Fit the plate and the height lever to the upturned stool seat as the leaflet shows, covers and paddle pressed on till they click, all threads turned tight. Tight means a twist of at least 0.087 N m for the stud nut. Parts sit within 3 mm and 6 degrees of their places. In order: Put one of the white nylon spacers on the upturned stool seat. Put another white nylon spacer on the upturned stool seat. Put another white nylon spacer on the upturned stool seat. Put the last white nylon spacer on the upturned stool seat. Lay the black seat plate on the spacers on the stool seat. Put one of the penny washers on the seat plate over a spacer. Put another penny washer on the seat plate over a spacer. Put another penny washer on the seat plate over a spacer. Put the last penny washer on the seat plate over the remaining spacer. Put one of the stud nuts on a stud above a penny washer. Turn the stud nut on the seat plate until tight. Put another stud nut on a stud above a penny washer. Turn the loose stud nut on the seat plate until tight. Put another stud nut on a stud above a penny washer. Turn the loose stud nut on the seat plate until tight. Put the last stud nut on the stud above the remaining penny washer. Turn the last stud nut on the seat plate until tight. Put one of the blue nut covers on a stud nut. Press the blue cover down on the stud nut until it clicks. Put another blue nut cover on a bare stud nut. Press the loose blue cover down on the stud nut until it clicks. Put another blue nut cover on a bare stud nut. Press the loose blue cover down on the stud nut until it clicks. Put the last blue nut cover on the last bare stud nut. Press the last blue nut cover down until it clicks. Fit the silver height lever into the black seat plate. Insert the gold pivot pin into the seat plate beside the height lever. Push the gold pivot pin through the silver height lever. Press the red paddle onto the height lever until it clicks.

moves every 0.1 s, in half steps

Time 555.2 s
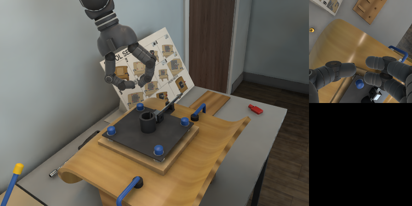C533 R481593418534593485594465496013t500481659i515518660m485517660e556468414

R415504523497452510500
R410516524497450510500
R412532525495448509500
R427556523493448508500
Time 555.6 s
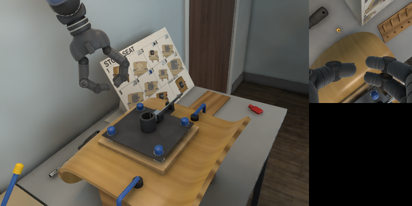C533 R461597423533594494590471532013t500481659i515518660m485517660e536471399

R448576518493448508500
R478590510492448509500
R502598501491446508500
R516598496492448507500e488542525
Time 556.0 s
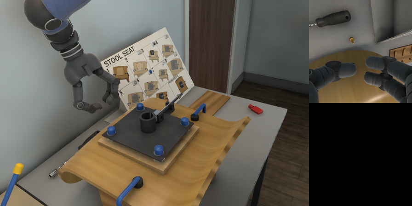C533 R454616426531595500571477566013t500481659i515518660m485517660e527479397

R520596493493450505500
R517586494493456505500
R517574494494462503500
R515554497495476501500
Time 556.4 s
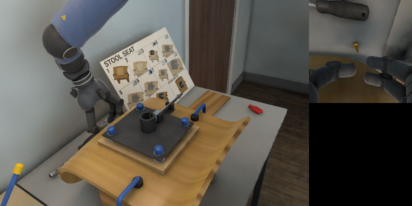C533 R457636425528596505545482587013t500481659i515518660m485517660e525485399

R514538499496486502500
R509520501
hold
hold
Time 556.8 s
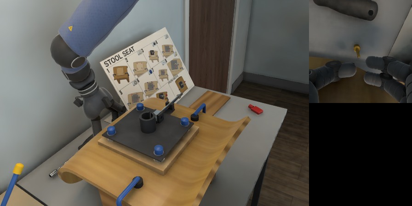C533 R458642425527596505540484590013t500481659i515518660m485517660e524487401

hold
hold
R505508499503500488500e457538478
R507522500505500475500e428562456
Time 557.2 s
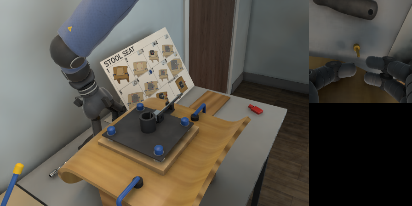C533 R459642425530595506539482590013t500481659i515518660m485517660e522489400

R502532497505500480500e432564458
R502532497503500488500e453550473
R507522500
R504514500
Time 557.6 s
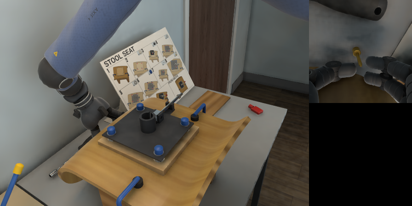C533 R459649425540591508537476590013t500481659i515518660m485517660e513497394

R503508499
hold
hold
hold
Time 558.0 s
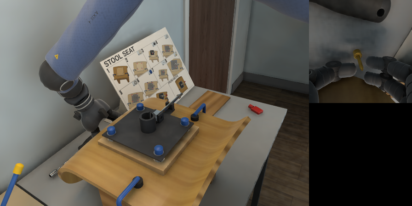C533 R459651425540591508537476590013t500481658i515518660m485517660e512499394

hold
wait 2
Rt500505500i500495500m500495500
hold
Ri500495500m500495500
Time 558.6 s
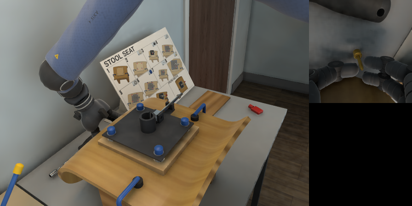C533 R459651425540591508537476590005t500486658i515514660m485513660e512499394

Rt500504500i500495500m500495500
Ri500495500m500495500
Rt500504500i500495500m500495500
R504494498t500504500
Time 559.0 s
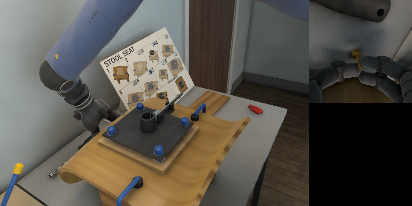C533 R459651425540591508537476590000t500489659i515509660m485508660e512498394

R504490498t500500499i500500499m500499499
R503486499i500499499
R503480499t500502498i500497498m500498499
R501474498i500497499
